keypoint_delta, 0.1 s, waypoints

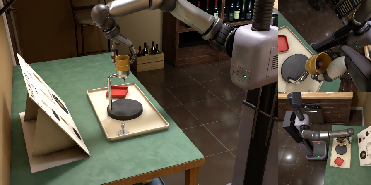R -77 431 1141, -13 99 -5, 93 14 33, 56, tips 13 6 105, 18 75 105, 3 74 106, -11 67 102. Base. Camera 666, -1 45 89, 100 3 0

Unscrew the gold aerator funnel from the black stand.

R501500490481498568515502472t500491499i499507500m500508500r500511500 B500500500
